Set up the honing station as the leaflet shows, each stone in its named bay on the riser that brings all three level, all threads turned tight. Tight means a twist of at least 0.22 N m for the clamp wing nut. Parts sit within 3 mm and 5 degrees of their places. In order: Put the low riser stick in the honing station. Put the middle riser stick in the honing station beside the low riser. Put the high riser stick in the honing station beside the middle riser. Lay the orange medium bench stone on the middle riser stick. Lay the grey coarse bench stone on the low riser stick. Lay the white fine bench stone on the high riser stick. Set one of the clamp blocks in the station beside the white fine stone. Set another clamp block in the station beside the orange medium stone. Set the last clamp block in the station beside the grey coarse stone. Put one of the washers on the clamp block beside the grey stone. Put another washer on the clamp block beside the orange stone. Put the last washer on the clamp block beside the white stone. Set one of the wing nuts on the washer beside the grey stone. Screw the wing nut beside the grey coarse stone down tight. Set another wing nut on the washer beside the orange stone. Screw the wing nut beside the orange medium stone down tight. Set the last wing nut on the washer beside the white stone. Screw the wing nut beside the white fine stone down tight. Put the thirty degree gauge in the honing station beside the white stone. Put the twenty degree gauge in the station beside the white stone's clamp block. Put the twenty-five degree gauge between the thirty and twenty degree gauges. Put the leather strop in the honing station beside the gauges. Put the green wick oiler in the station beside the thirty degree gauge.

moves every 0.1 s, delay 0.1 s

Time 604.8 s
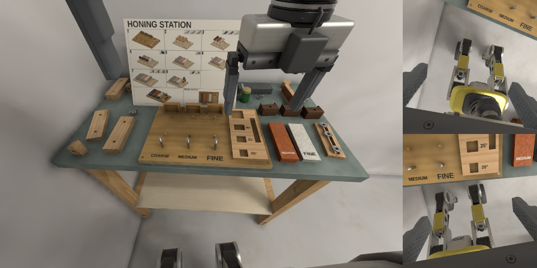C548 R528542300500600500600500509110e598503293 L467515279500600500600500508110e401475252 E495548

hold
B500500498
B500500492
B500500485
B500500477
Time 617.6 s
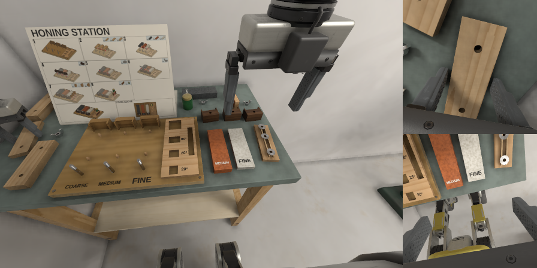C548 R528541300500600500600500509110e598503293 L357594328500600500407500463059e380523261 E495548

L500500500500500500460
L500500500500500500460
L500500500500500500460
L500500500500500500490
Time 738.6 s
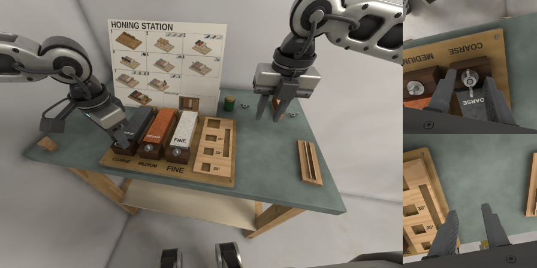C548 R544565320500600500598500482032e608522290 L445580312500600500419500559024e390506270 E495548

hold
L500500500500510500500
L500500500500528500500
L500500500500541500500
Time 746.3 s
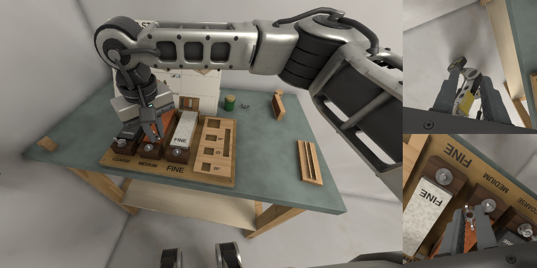C548 R470574311501600500420501441015e542521309 L399565278500600500569500573030e372534216 E495548

R493504497500502501500
hold
hold
R500500501
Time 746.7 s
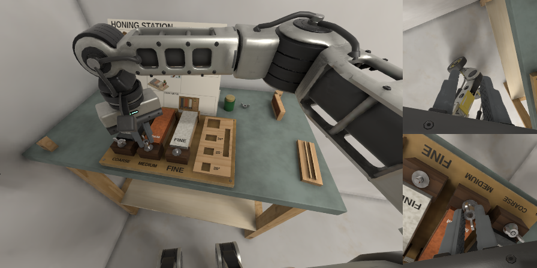C548 R465575309500600500417500443015e537522308 L399565278500600500569500573030e372534215 E495548

hold
hold
R500501501
R500503501
R499505501
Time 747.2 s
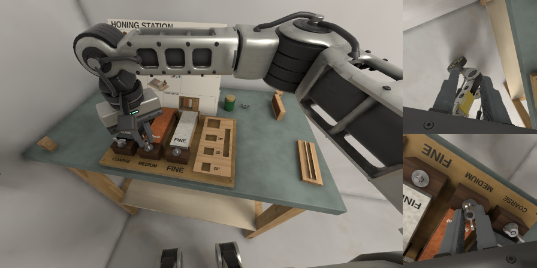C548 R465575309500600500418500443015e537522308 L399565278500600500569500573030e372534215 E495548

R499506501
R500506500
R500507500500504500500
R500506501500523500500
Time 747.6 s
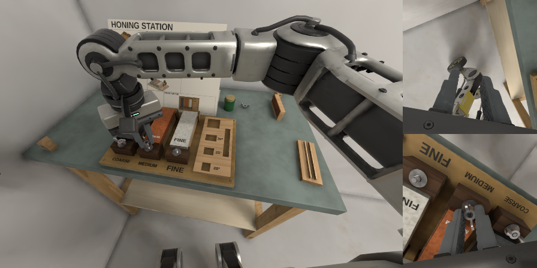C548 R465577309500600500418500443015e537523308 L399565278500600500569500573030e372534216 E495548

R500501501501543500500
R500501501501552500500
R500501501500550500500
R500501501500532500500
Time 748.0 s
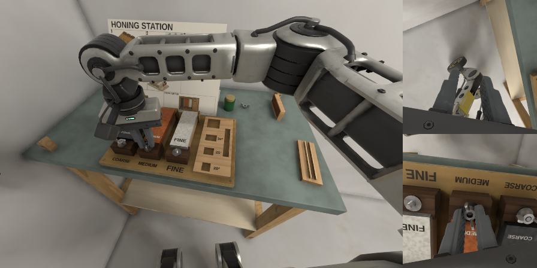C548 R465578309500600500400500493015e537523308 L399565278500600500569500573030e372534215 E495548

hold
hold
hold
R500501501500501500523
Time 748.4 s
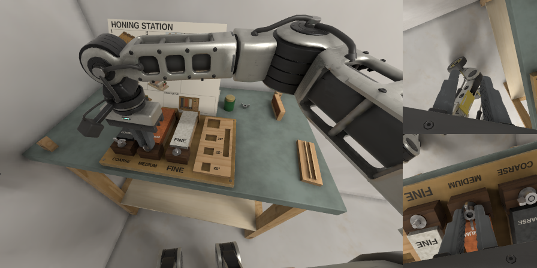C548 R465578309500600500402500521015e537523308 L399565278500600500569500573030e372534216 E495548

hold
hold
hold
R501498500
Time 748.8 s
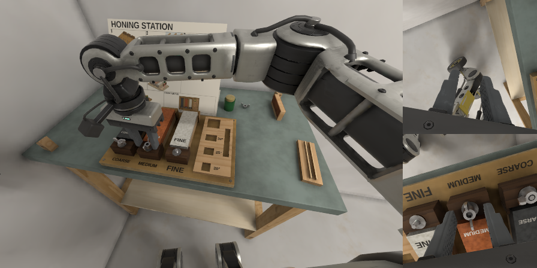C548 R465579309500600500402500522038e537523308 L399565278500600500569500573030e372534215 E495548

R502494499
R506492504500497500500
R512496514500493500500
R517500515500490500500
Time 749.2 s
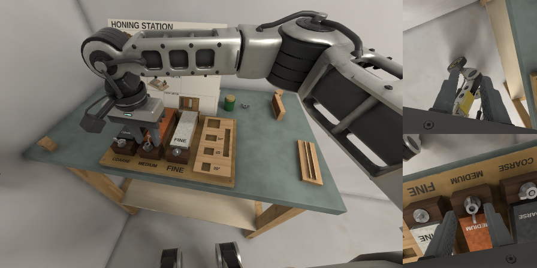C548 R467576311500600500402500519038e539522308 L399565278500600500569500573030e372534216 E495548

R520501506500489500500
R517500494500489500500
R512500484500489499500
R503500478500489500500
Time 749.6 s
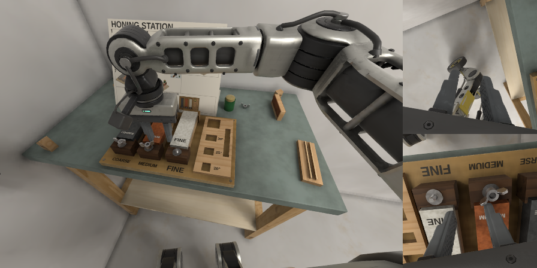C548 R474577312500600500400500503038e546522310 L399565278500600500569500573030e372534215 E495548

R494500478499488500500
R486501485499488500500
R480501499500489500500
R480501510500489500500
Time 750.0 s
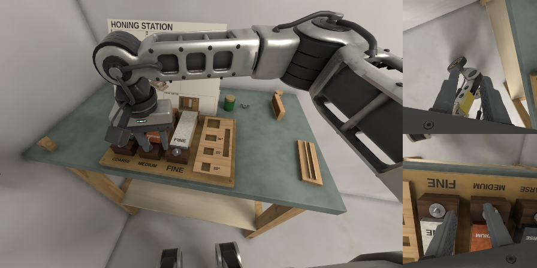C548 R471577305500600500401500486037e544522309 L399565278500600500569500573030e372534215 E495548

R485500521500489500500
R495500527500489500500
R505500526500489501500
R513500516500489501500
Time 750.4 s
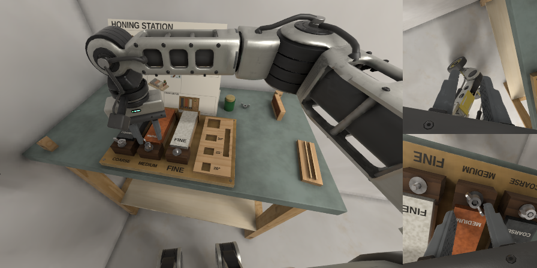C548 R467577314500600500405500469038e538523308 L399565278500600500569500573030e372534215 E495548

R519500504501490500500
R519500492501490500500
R514500482500489500500
R504500478500489499500
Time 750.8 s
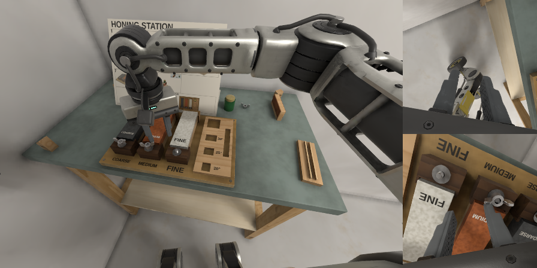C548 R474577314499600500411499454038e545523310 L399565278500600500569500573030e372534215 E495548

R493500481500489499500
R484500490500489500500
R478501500499488500500
R477500511499489500500
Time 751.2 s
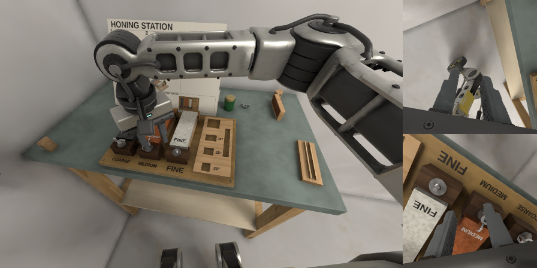C548 R470577308500600501420500439038e543523309 L399565278500600500569500573030e372534215 E495548

R481500521500489501500
R492500525500489501500
R505501520500489500500
R514500511501490500500
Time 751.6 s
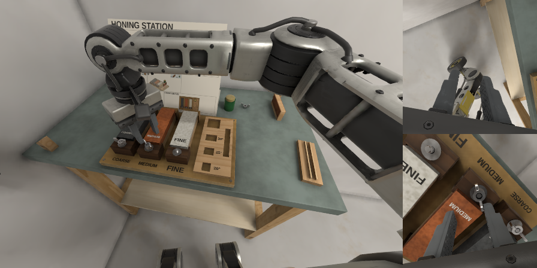C548 R465577316500600499432500426039e536523308 L399565278500600500569500573030e372534215 E495548

R521500502501490500500
R521501492500489500500
R515501483500489500500
R504500480500489500500
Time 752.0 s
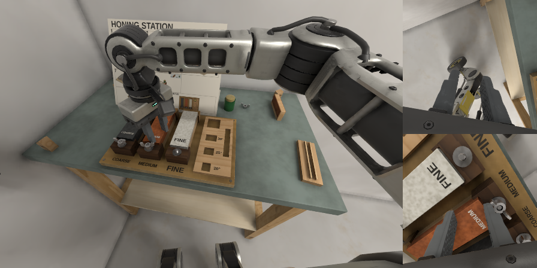C548 R472577316500600500445500417038e543524309 L399565278500600500569500573030e372534215 E495548

R490500483500489500500
R480500490499489499500
R473500499499489500500
R474500509499489501500
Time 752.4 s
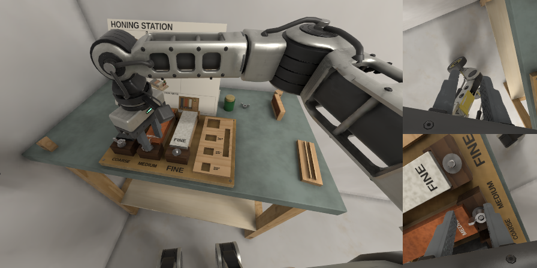C548 R468577310501600500460500408038e541524309 L399565278500600500569500573030e372534216 E495548

R481500518500489500500
R495500520500489500500
R508500517500489501500
R518501512501490501500
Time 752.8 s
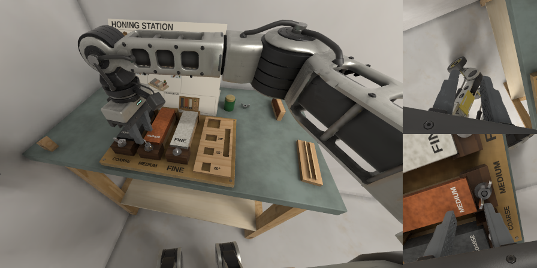C548 R462577317500600499476499403038e533524307 L399565278500600500569500573030e372534216 E495548

R523501502501490500500
R521500492500489499500
R513500485500489499500
R500500482500489500500
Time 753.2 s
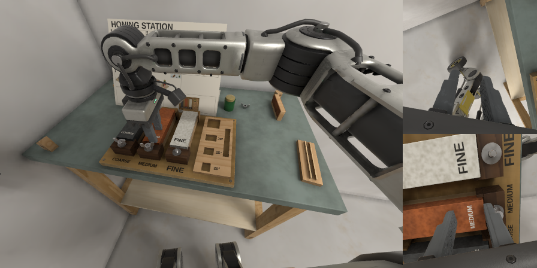C548 R470578317500600500492500400038e541524309 L399565278500600500569500573030e372534215 E495548

R487500482500489500500
R477500487499489500500
R472500496499489500500
R478500500500491500500
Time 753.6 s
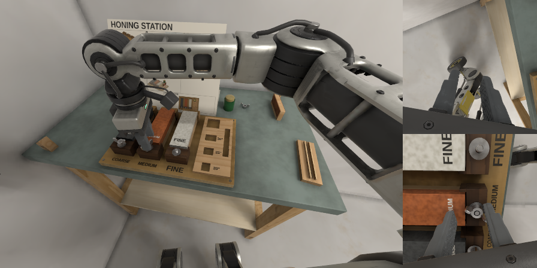C548 R464578311500600500509500400038e537524308 L399565278500600500569500573030e372534216 E495548

R495500497
R508502494
R514505495
R511506497
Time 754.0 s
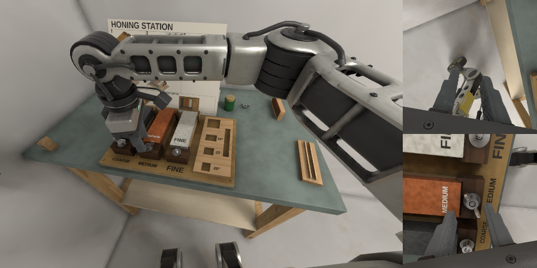C548 R463578310500600500515500401038e534524307 L399565278500600500569500573030e372534215 E495548

R505503499
hold
hold
R500500500500500500470
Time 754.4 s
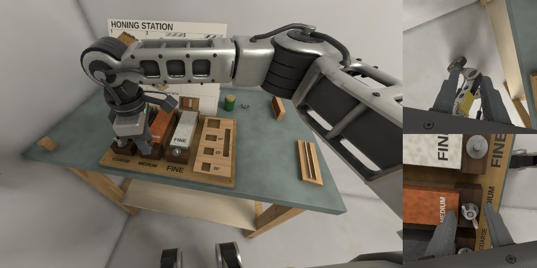C548 R465579309500600500515500401038e537525308 L399565278500600500569500573030e372534215 E495548

hold
hold
hold
R500500501500503500500
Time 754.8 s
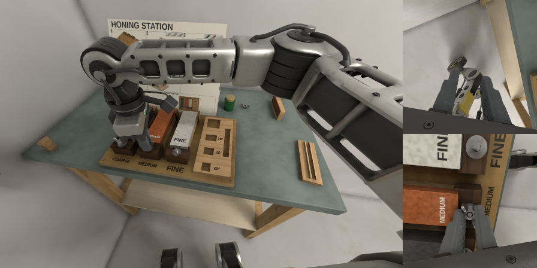C548 R465579309500600500515500401014e537525308 L399565278500600500569500573030e372534215 E495548

R500500501500519500500
R500500501500536500500
R500500501500543500500
R500500501500544500500
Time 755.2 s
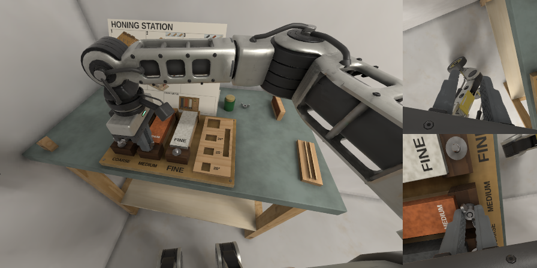C548 R465579309500600500478500402014e537525308 L399565278500600500569500573030e372534215 E495548

R500500501501544500500
R500500501501544500500
R500500501500544500500
R500500501500544500500
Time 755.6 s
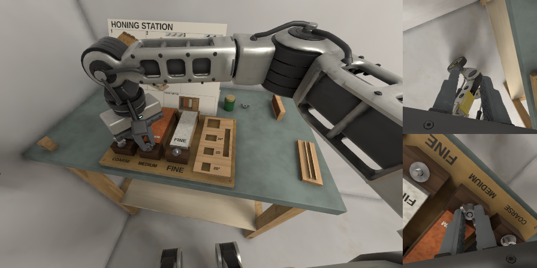C548 R465579309500600500422500437014e537524308 L399565278500600500569500573030e372534216 E495548

R500500501500545500500
R500500500500542500500
R500500500500527500500
hold
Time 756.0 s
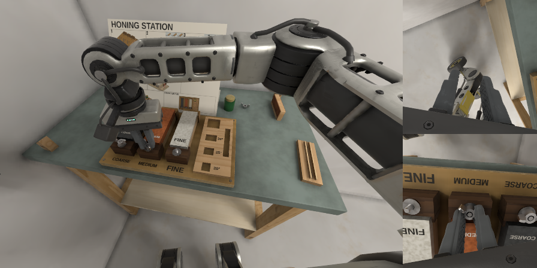C548 R465579309500600500400500492015e537524308 L399565278500600500569500573030e372534215 E495548

hold
R500500501500502500500
R500500501500502500515
hold
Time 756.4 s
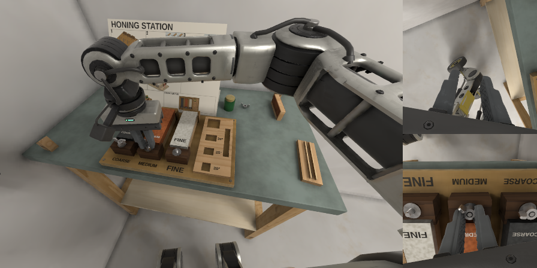C548 R465579309500600500400500495016e537523308 L399565278500600500569500573030e372534216 E495548

hold
hold
R500498499
R500491499
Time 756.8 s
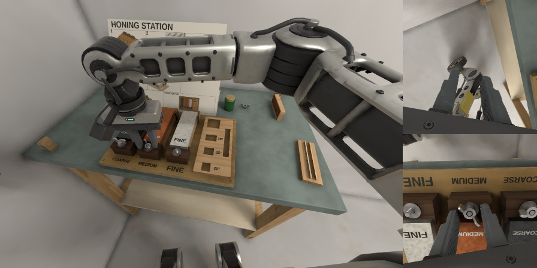C548 R465579309500600500400500497030e537523308 L399565278500600500569500573030e372534215 E495548

R502484501500502500500
R515483509500509500500
R530487516500517500500
R538492520500522500500
